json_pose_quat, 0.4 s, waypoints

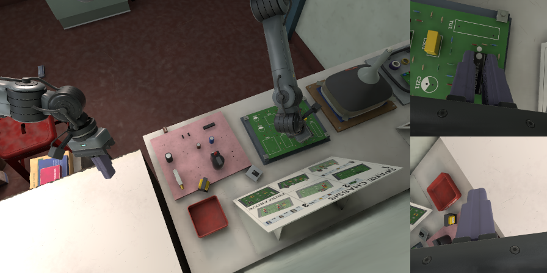R 358 -274 273, 59 -6 -80, -56 -75 -36, 0. L 518 385 62, 13 62 -78, 98 -21 0, 14. Base. Camera 697 -187 970, -37 24 -90, 55 84 0
{"right": {"position": [0.358, -0.274, 0.273], "rotation": [0.085, -0.885, 0.344, -0.301], "gripper": 0.000}, "left": {"position": [0.518, 0.385, 0.062], "rotation": [0.210, -0.733, -0.592, -0.261], "gripper": 0.014}, "base": [0.000, 0.000, 0.000]}

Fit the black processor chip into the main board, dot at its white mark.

{"right": {"position": [0.358, -0.274, 0.274], "rotation": [0.085, -0.885, 0.344, -0.300]}, "left": {"position": [0.518, 0.385, 0.056], "gripper": 0.000}}
